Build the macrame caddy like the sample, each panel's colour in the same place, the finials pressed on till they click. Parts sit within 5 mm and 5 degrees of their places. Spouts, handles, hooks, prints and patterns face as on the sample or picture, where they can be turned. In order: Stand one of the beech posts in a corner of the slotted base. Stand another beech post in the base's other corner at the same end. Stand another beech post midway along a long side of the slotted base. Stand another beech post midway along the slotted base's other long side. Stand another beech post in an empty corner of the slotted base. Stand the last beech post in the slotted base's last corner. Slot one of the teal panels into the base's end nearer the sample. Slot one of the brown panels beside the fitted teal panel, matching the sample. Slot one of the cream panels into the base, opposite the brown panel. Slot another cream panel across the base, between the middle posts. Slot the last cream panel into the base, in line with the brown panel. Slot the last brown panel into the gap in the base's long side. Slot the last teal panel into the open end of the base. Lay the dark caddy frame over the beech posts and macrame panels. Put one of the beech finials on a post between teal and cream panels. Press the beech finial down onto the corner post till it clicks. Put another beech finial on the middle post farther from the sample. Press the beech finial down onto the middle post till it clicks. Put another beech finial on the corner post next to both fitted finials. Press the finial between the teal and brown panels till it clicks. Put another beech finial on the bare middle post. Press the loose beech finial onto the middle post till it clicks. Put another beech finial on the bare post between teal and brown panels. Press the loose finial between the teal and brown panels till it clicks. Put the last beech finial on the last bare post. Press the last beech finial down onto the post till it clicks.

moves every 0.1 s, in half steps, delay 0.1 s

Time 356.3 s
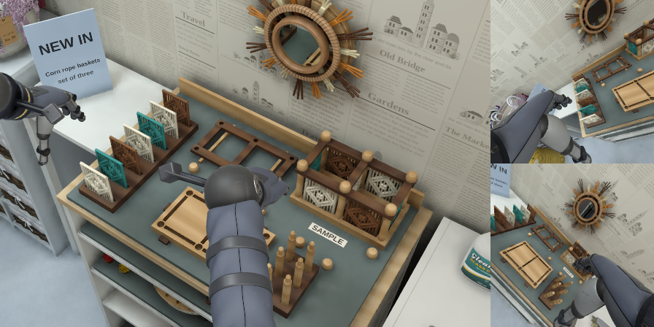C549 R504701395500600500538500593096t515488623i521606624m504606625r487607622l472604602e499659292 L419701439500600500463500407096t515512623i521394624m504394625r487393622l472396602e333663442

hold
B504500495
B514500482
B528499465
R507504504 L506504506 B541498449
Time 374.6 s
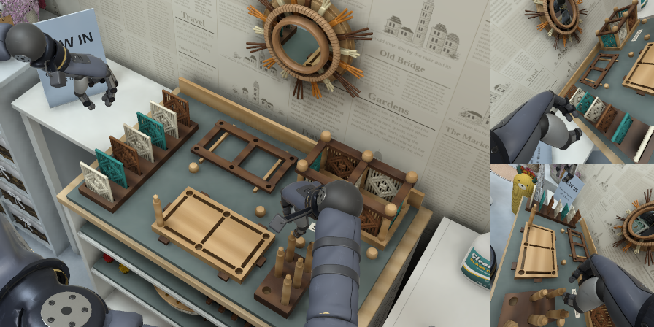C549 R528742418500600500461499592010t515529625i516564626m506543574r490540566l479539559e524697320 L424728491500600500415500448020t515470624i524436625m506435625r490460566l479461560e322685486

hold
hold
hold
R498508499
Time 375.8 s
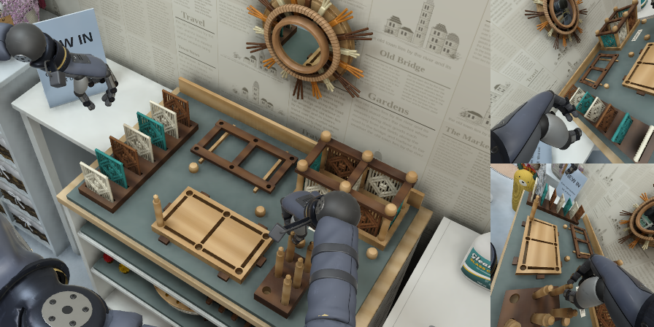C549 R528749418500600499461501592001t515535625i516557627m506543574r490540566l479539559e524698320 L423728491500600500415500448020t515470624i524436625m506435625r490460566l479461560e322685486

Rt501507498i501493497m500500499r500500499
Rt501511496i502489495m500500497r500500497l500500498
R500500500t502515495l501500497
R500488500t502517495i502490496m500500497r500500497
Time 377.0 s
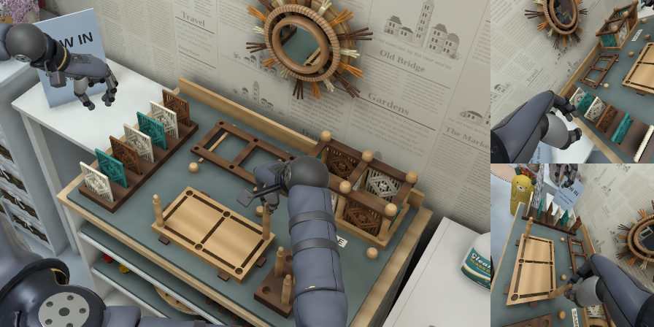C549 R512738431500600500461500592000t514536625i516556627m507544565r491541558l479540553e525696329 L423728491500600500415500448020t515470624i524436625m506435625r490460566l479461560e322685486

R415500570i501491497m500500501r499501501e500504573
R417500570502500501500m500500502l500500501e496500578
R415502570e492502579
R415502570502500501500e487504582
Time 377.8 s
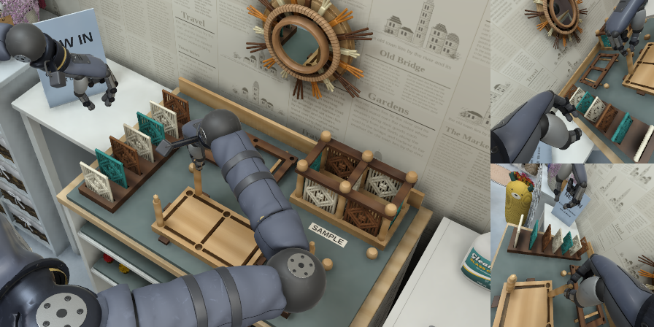C549 R477740459500600501461499592000t515536625i516556626m507544567r490542559l478540553e521697363 L423728491500600500415500448020t515470624i524436625m506435625r490460566l479461560e322685486

R478524516
R495516503
R500506500502500501500
hold
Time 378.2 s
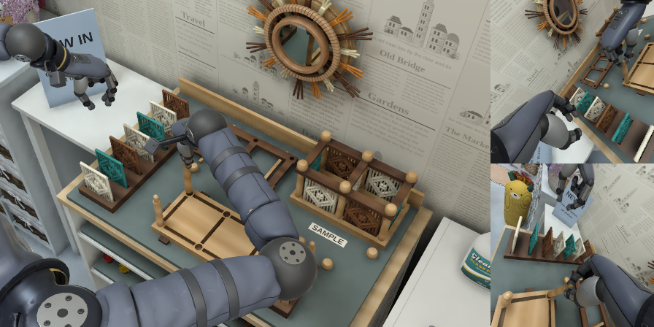C549 R472743463499600501461498592000t515536625i516556626m507544567r490542559l478540553e518699369 L424728491500600500415500448020t515470624i524436625m506435625r490460566l479461560e322686486

hold
hold
R502500501498500499500
R502500501494500500500
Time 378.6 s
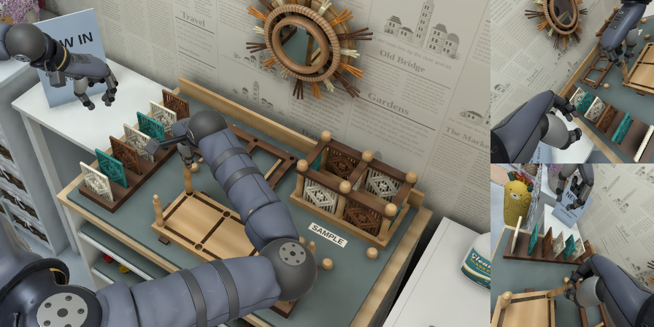C549 R472744463499600502461498592000t515536625i516556626m507544567r490542559l478540553e518699369 L423728491500600500415500448020t515470624i524436625m506435625r490460566l479461560e322686486

hold
R499502502
R499506502498500499500
R500508500
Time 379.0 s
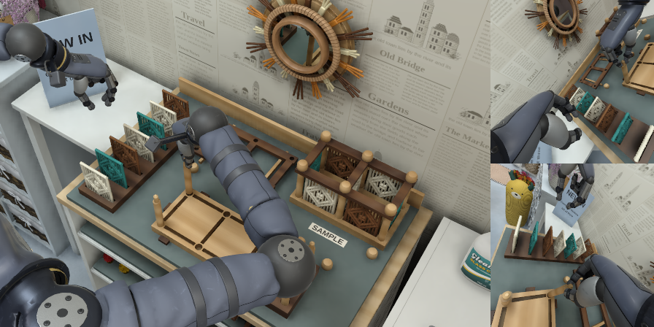C549 R472744463499600499461501592000t515536625i516556626m507544567r490542559l478540553e518698370 L423728491500600500415500448020t515470624i524436625m506435625r490460566l479461560e322686486

R501508498
R501508498
R500506500
hold
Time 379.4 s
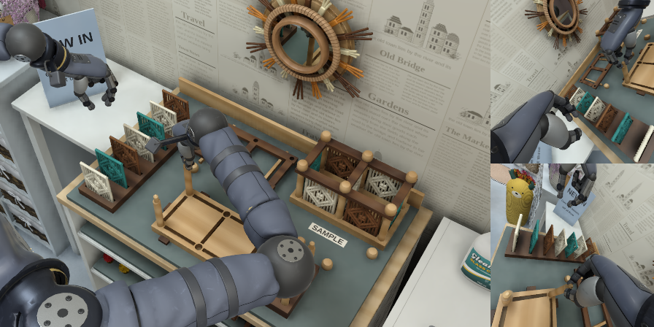C549 R473745463499600498461501592000t515536625i516556626m507544567r490542559l478540553e518699370 L423728491500600500415500448020t515470624i524436625m506435625r490460566l479461560e322686486

Rt502510497i502489497
Rt502511497i502488496m500500499r500500499l500501499
Rt502512496i502487495m500500498r500501498
Rt502513496i502485495m500500497l500501498
Rt502515495r500501498
R501510498
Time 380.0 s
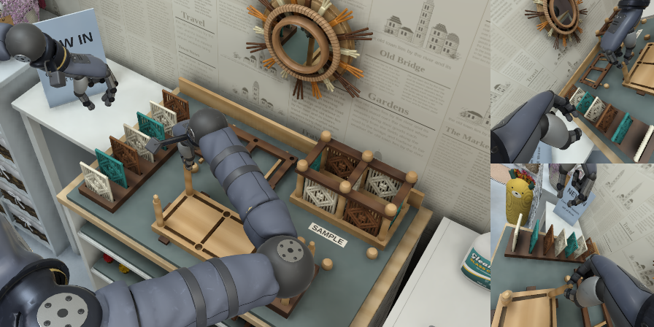C549 R473746463499600498461501592000t515536625i516556626m507545565r490543557l478541552e517699370 L423728491500600500415500448020t515470624i524436625m506435625r490460566l479461560e322686486

R501520496m500501499
R503526497
R503528497
R503532497
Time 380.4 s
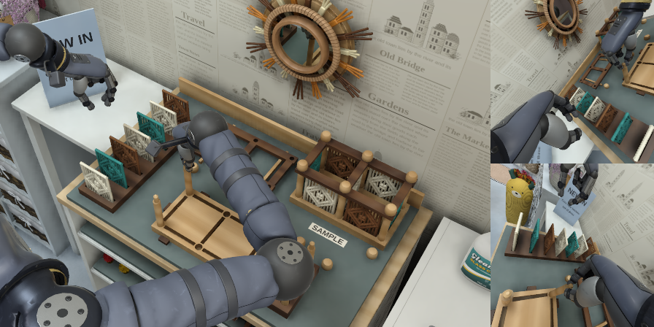C549 R472747463499600499461501592000t515537625i516556627m507545563r490543556l478542551e517700370 L423728491500600500415500448020t515470624i524436625m506435625r490460566l479461560e322686486

R503536497
R503532497
R504532495
hold
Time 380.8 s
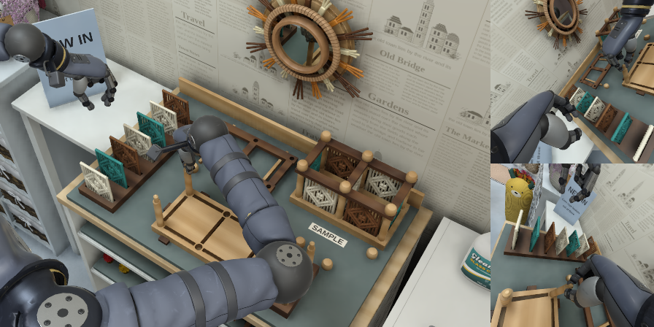C549 R473749463499600500461500592000t514537625i516555626m507545563r490543556l478542551e517702370 L423728491500600500415500448020t515470624i524436625m506435625r490460566l479461560e322685486

hold
hold
R501516496t501507498i501493498
R501500498t500501500i500501500
R500488500t500499500i500501500
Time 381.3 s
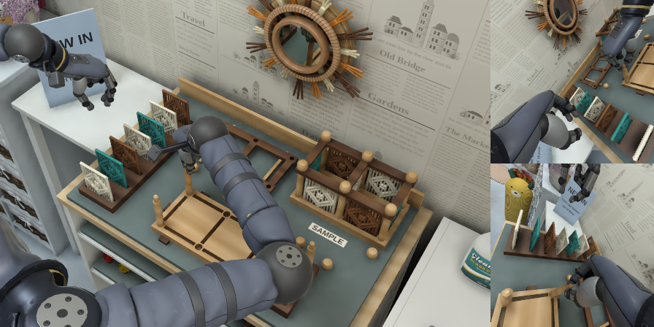C549 R473749463499600500461500592000t514536625i516555626m507545563r490543556l478542551e517702370 L423728491500600500415500448020t515470624i524436625m506435625r490460566l479461560e322686486

R502476501t500498500i500503500
R504458493t500496500i499503500e509470492
R515450480t501493499i499508499m500500502r500499502l500500501e512470481
R540462454m500498506r500498504l500499504e523480448
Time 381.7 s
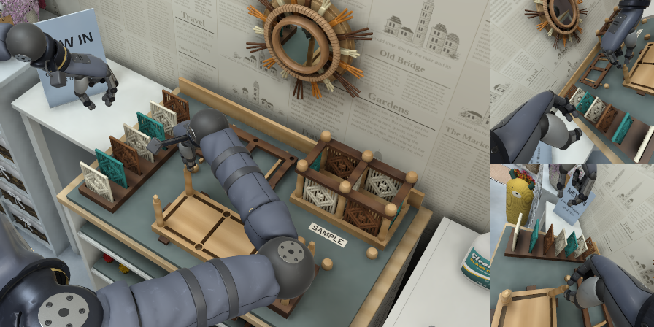C549 R473744463499600498461501592003t514534625i516558627m507545563r490543556l478542551e518699370 L424728491500600500415500448020t515470624i524436625m506435625r490460566l479461560e322686486

R561480431t501497499m500499504r500499503l500499503e527492420
R572492418502500501500i500502500m500499507r500499506l501498505e526498403
R573494414m500500505l501500503e520494402
R573498414m500500505r500499505
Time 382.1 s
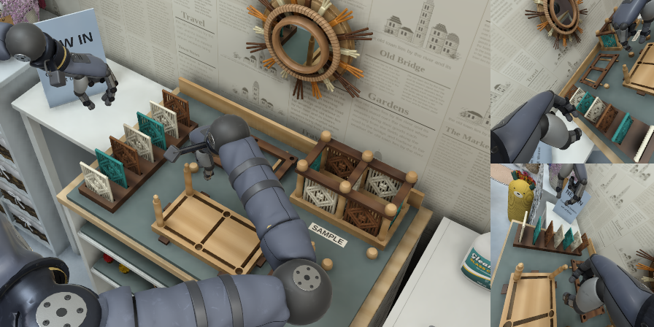C549 R484739450499600499461501592011t515529624i515565626m507544568r490541560l478540555e523696355 L424728491500600500415500448020t515470624i524436625m506435625r490460566l479461560e322685486

R572496418r500500502l500500502
R572498418m499500502r500500502
R574498417
R575498415
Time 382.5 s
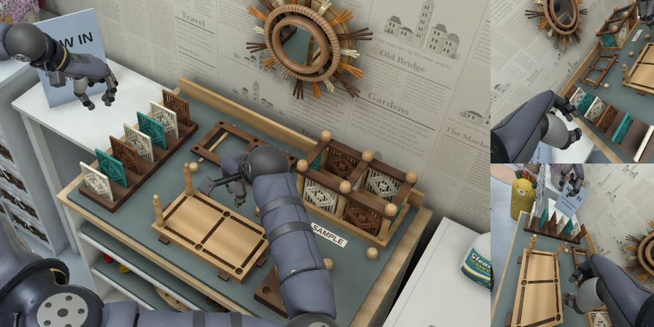C549 R500738433500600500461500592011t515529624i515565626m507544573r490540565l478540558e525695333 L423728491500600500415500448020t515470624i524436625m506435625r490460566l479461560e322686486

R573500416501500498500l501500501
R566504422e484488426
R559512433l501499501
R539520456
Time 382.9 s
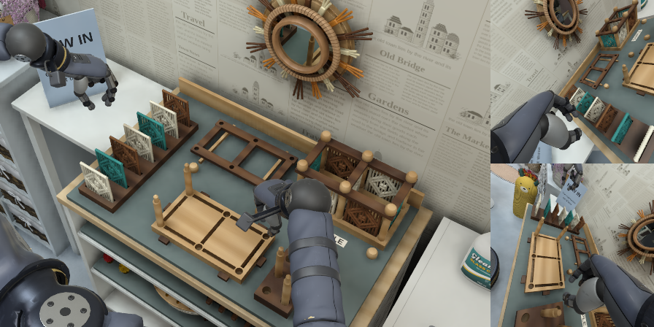C549 R516738415500600500461500592011t515529624i515565626m506544574r490541566l479540559e523694315 L424728491500600500415500448020t515470624i524436625m506435625r490460566l479461560e322685486

R519524481
R506516495
hold
hold
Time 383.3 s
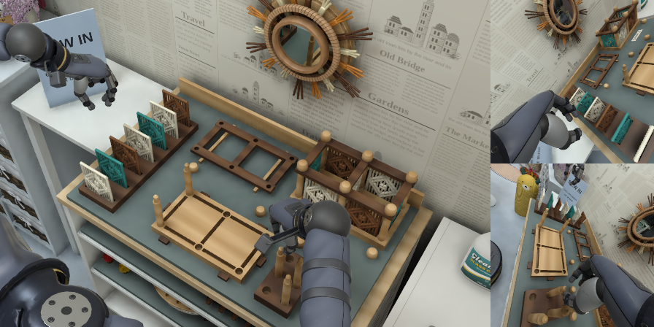C549 R522742409500600500461500592011t515529624i515565626m506544574r490540566l479539560e521694310 L424728491500600500415500448020t515470624i524436625m506435625r490460566l479461560e322685486

hold
hold
hold
R500508500
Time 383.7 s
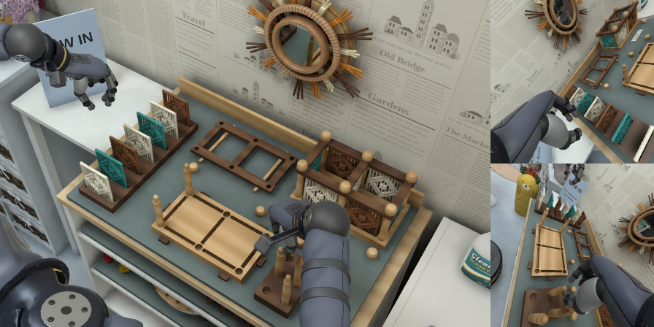C549 R521742409500600500461500592011t515529624i515565626m506544574r490540566l479539560e521694310 L423728491500600500415500448020t515470624i524436625m506435625r490460566l479461560e322685486

R500516500
R500524500499498502500
R500528500t500503501i500494500
R500524500500500500500t500504501
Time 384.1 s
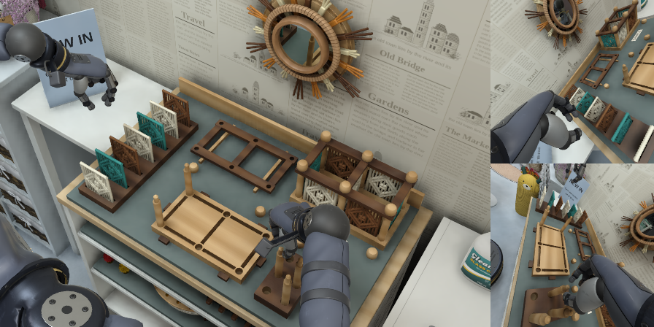C549 R521745409500600500461500592011t515529624i515565626m506544574r490540566l479539560e521695310 L423728491500600500415500448020t515470624i524436625m506435625r490460566l479461560e322685486

R500514500t500504500i500493499
Rt500506500i501493500
R498502499t500506500i501494500
Rt500505500i501494500
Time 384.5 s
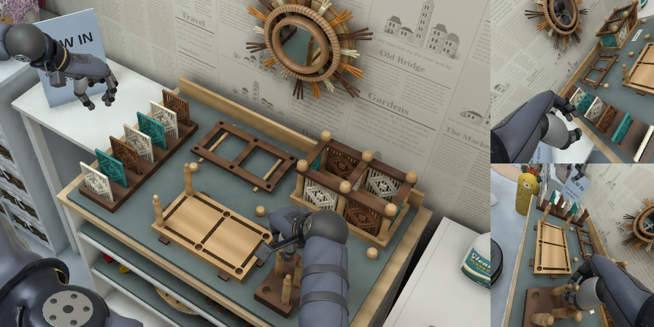C549 R522749409500600500461500592001t515534625i516557626m506544574r490540566l479539560e521696310 L423728491500600500415500448020t515470624i524436625m506435625r490460566l479461560e322685486

Rt500503499i500496499
Rt501507497i501492496m500500498r500500498l500501498
R500498500t501511496i502488495m501500497r500500497l500500497
R500488500l501500497
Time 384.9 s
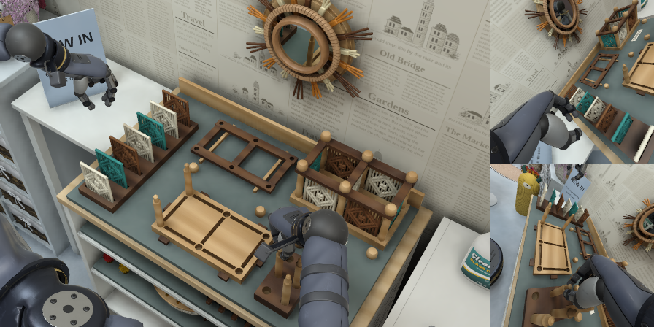C549 R521749409500600500461500592000t515535625i516555626m506544574r490540566l479539559e521696310 L423728491500600500415500448020t515470624i524436625m506435625r490460566l479461560e322685486

R500474500t501512496m500500497r500500497l501500497
R493460502i502488496m500500497r500500497
R483450507m500500497l500500498
R454460521m500500497r500500497l500500498
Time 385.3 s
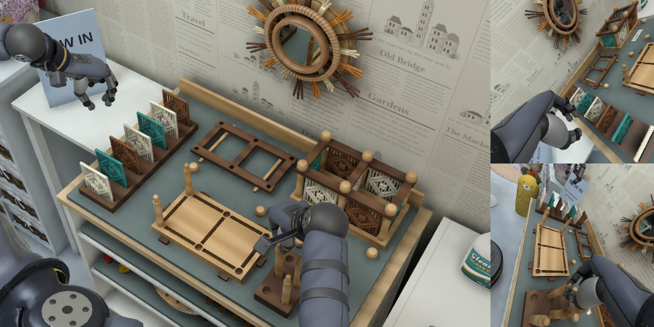C549 R520742410500600500461500592000t515536624i516555626m506544569r490540561l479539555e521695310 L424728491500600500415500448020t515470624i524436625m506435625r490460566l479461560e322685486

R425478533i502487495m500500497l500500498e509492524
R406492540502500501500m500500497r500501497l500501498e510498535
R400498544m500500497l500501498e511502543
R400502544
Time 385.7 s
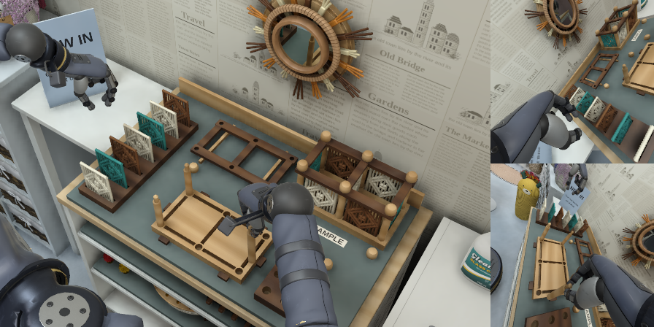C549 R504738416500600500461500592000t515536624i516554626m506544566r490541558l479540553e523694315 L423728491500600500415500448020t515470624i524436625m506435625r490460566l479461560e322686486

R403504541501500503500t502512496m500501498r500501498l500501499
R411510537503500503500
R423516532
R449520522m500500499r499501499l500501499
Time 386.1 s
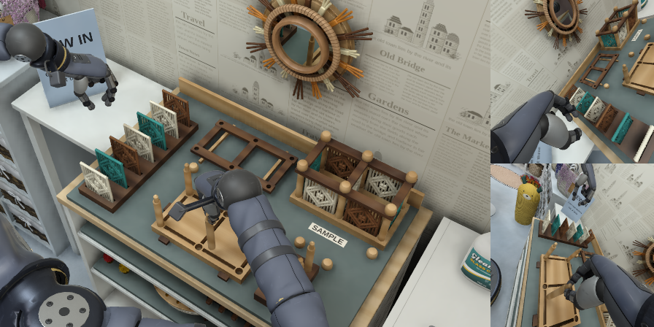C549 R484740424499600502461498592000t515536624i516554626m506545564r490542556l478541552e525696327 L423728491500600500415500448020t515470624i524436625m506435625r490460566l479461560e322685486

R476522509
R496516501
R501506498
hold
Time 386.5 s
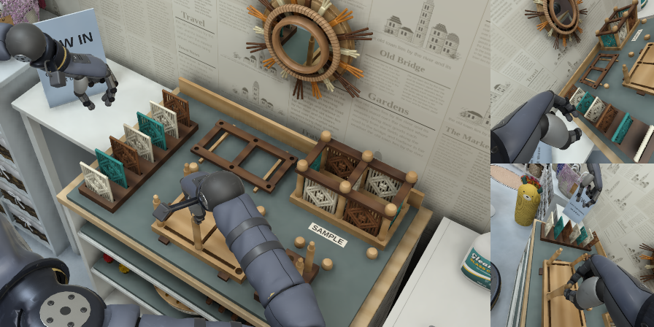C549 R479743426499600502461498592000t515536624i516554626m506545563r490542556l478542551e525699332 L424728491500600500415500448020t515470624i524436625m506435625r490460566l479461560e322685486

hold
hold
R501500503502500501500
R503500503505500504500
